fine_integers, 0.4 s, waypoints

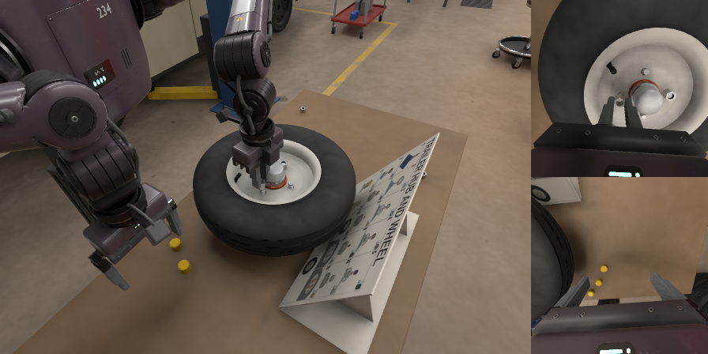R 338 -261 221, -1 1 -100, -25 -97 -1, 110. L 443 0 178, 0 0 -100, 37 93 0, 18. Base. Camera 624 -442 664, -25 66 -71, 95 32 -4
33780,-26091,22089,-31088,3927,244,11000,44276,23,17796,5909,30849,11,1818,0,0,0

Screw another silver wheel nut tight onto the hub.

33787,-26075,22094,-31102,3932,245,11000,44342,249,17834,5908,30852,11,882,0,-5,3
